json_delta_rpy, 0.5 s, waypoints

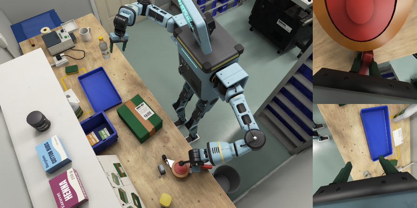R 432 -363 279, 34 9 -94, 94 0 34, 80. L 327 507 21, -14 8 -99, -55 -84 1, 22. Base. Camera 669 691 1398, -21 -44 -87, -88 47 -2

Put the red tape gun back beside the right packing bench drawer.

{"right": {"position": {"x": -0.3, "y": 0.0, "z": 0.4}}, "left": {"position": {"x": 6.3, "y": -31.5, "z": 135.0}, "rotation": {"roll": -0.2, "pitch": -0.4, "yaw": 6.2}, "grip": 0.00}, "base": {"forward": 0.0, "left": -0.1, "turn_left": 0.0}}
